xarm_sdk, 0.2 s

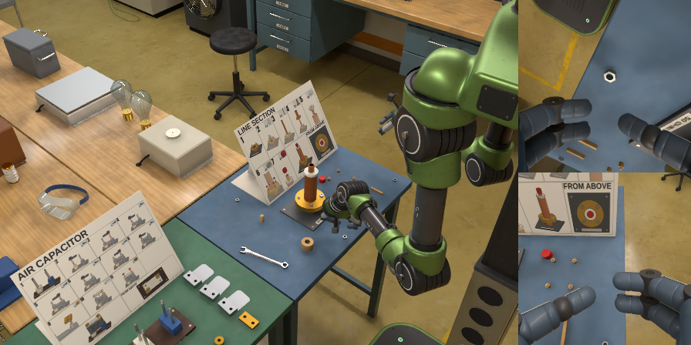R 473 -316 1079, 64 6 -76, 12 -99 1, 15, tips 0 -17 129, 12 16 130, -12 16 131. L 373 28 931, -5 -40 -91, 91 37 -21, 23, tips 0 21 130, 12 -20 130, -12 -20 130. Base. Camera -233 1056 2200, 52 -54 -66, -74 -67 -4
right.set_servo_cartesian([473.1, -316.2, 1079.5, 178.9, -40.4, 7.4])
right.set_gripper_position(103)
right.move_thumb(0.0, -16.5, 129.0)
right.move_index(11.5, 15.7, 130.3)
right.move_middle(-11.5, 16.0, 130.7)
left.set_servo_cartesian([373.0, 27.9, 931.0, -166.9, 20.1, 116.6])
left.set_gripper_position(156)
left.move_thumb(0.0, 20.7, 129.6)
left.move_index(11.5, -19.5, 130.2)
left.move_middle(-11.5, -19.5, 130.3)
base.move(0.0, 0.0, 0.0)

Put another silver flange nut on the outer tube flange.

right.set_servo_cartesian([472.4, -318.5, 1080.4, 180.3, -40.1, 4.9])
right.set_gripper_position(104)
right.move_thumb(0.0, -15.9, 129.0)
right.move_index(11.5, 15.8, 130.2)
right.move_middle(-11.5, 16.2, 130.8)
left.set_servo_cartesian([361.9, 25.5, 915.8, -174.2, 13.7, 99.3])
left.set_gripper_position(158)
left.move_thumb(0.0, 20.9, 129.7)
left.move_index(11.5, -20.0, 130.3)
left.move_middle(-11.5, -20.2, 130.4)
